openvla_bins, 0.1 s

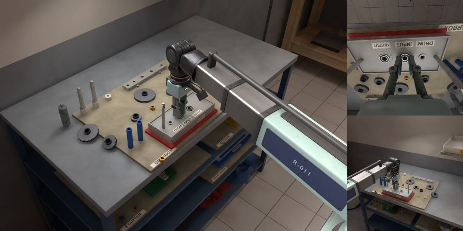R 19 -14 1154, -1 75 66, -66 49 -57, 16. Base. Camera 826, 1 -75 -66

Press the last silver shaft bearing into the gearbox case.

128 129 129 128 128 128 43 128 128 128
